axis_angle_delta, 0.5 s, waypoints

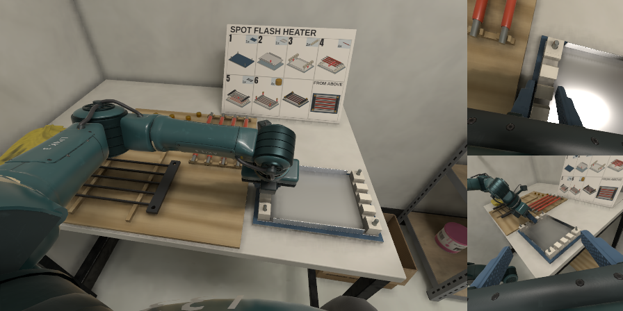R 436 -244 196, 29 91 -31, 95 -30 0, 110. L 467 119 38, 40 11 -91, 29 -96 1, 34. Base. Camera 104 36 470, 66 31 -68, 43 -90 0

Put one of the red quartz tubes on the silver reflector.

right position: 0.0 0.0 0.0
left position: 1.7 3.2 5.1; rotation: 0.34 -0.94 -0.01 0.9; gripper: 2.4
